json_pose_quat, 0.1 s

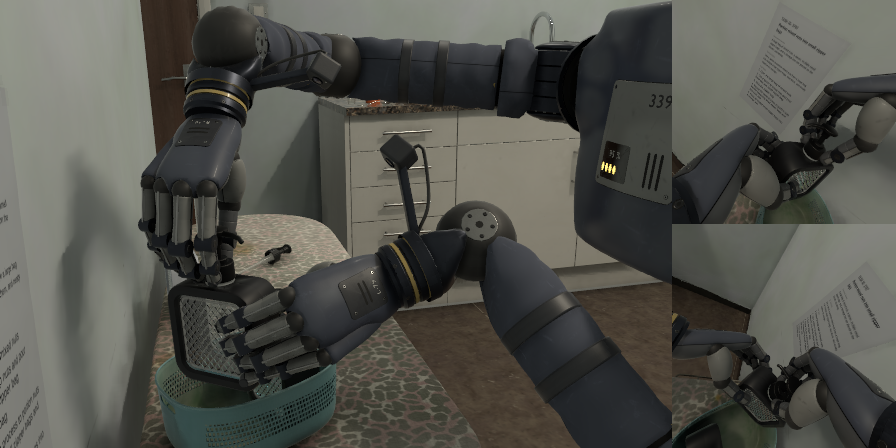R 559 11 938, 0 -1 -100, 42 91 -1, 20, tips 15 29 124, 21 66 125, 4 62 125, -12 59 122, -28 60 109. L 536 30 887, 70 -55 -44, -63 -77 -4, 34, tips 15 -21 124, 21 -71 126, 4 -70 125, -12 -70 122, -28 -88 110. Camera 555 565 1126, -19 -94 -27, -98 20 -3
{"right": {"position": [0.559, 0.011, 0.938], "rotation": [0.001, 0.215, 0.977, -0.003], "gripper": 0.020, "thumb": [0.015, 0.029, 0.124], "index": [0.021, 0.066, 0.125], "middle": [0.004, 0.062, 0.125], "ring": [-0.012, 0.059, 0.122], "little": [-0.028, 0.060, 0.109]}, "left": {"position": [0.536, 0.030, 0.887], "rotation": [0.161, 0.796, -0.297, 0.503], "gripper": 0.034, "thumb": [0.015, -0.021, 0.124], "index": [0.021, -0.071, 0.126], "middle": [0.004, -0.070, 0.125], "ring": [-0.012, -0.070, 0.122], "little": [-0.028, -0.088, 0.110]}}

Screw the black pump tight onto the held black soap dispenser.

{"right": {"position": [0.560, 0.011, 0.938], "rotation": [-0.001, 0.370, 0.929, 0.002], "gripper": 0.005, "thumb": [0.018, 0.053, 0.115], "index": [0.020, 0.051, 0.120], "middle": [0.005, 0.054, 0.122], "ring": [-0.012, 0.058, 0.122], "little": [-0.027, 0.060, 0.109]}, "left": {"rotation": [0.161, 0.795, -0.297, 0.504], "gripper": 0.019, "thumb": [0.017, -0.055, 0.112], "index": [0.020, -0.051, 0.120], "middle": [0.005, -0.060, 0.121], "ring": [-0.012, -0.065, 0.121], "little": [-0.028, -0.089, 0.110]}}
